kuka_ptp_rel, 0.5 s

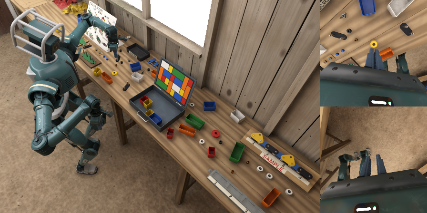R joints 90 76 -73 124 -81 105 -131, 349 -321 181, 0 -1 -100, 0 -100 1, 16. L joints 118 76 -104 124 -78 97 -132, 349 318 179, 0 0 -100, -1 -100 0, 3. Torso joints 381. Base. Camera 693 -1077 1274, 0 64 -77, 100 2 1

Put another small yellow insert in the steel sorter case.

R: PTP_REL {A1 0.06, A2 -0.09, A3 0.03, A4 0.08, A5 0.04, A6 0.07, A7 0.18}
L: PTP_REL {A1 0.00, A2 0.16, A3 0.00, A4 0.02, A5 -0.03, A6 0.00, A7 -0.12}
L: GRIP(6.6)
SET_base({forward -10.4, left 19.9, turn_left 5.62})
